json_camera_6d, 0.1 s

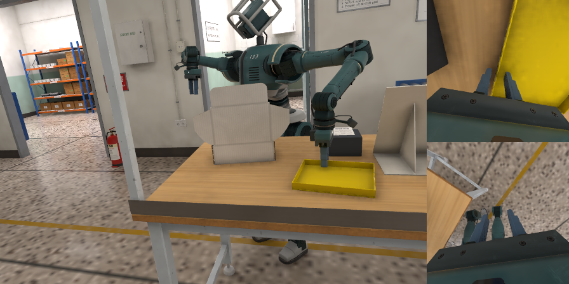R -106 -270 1596, 4 97 23, -53 -17 83, 41. L 383 68 1013, 12 95 29, -44 31 -84, 28. Base. Camera 414, -11 -95 -28
{"right": {"position": [-0.106, -0.270, 1.596], "rotation": [-0.844, 0.161, -0.511, -0.534, -0.174, 0.828], "gripper": 0.041}, "left": {"position": [0.383, 0.068, 1.013], "rotation": [0.889, 0.029, -0.457, -0.443, 0.312, -0.841], "gripper": 0.028}, "base": [0.000, 0.000, 0.000]}

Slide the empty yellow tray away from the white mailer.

{"right": {"position": [-0.106, -0.270, 1.596], "rotation": [-0.844, 0.161, -0.511, -0.534, -0.174, 0.828], "gripper": 0.041}, "left": {"position": [0.383, 0.067, 1.013], "rotation": [0.889, 0.029, -0.457, -0.443, 0.311, -0.841], "gripper": 0.000}, "base": [0.000, 0.000, 0.000]}
